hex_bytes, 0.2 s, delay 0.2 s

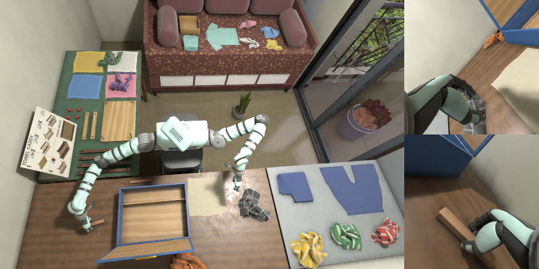R -552 1564 129, 0 100 0, 28 0 -96, 15, tips 13 24 105, 18 51 106, 3 52 105. L 336 1387 359, 0 100 1, -10 -1 99, 36, tips 13 -15 105, 18 -64 105, 4 -64 105. Base. Camera 1580, 8 89 45, 100 -9 0

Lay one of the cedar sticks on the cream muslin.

8037F661A800800800FFF8008008008008008008008008008008008008008008008B4800800800800800800800800800800800800
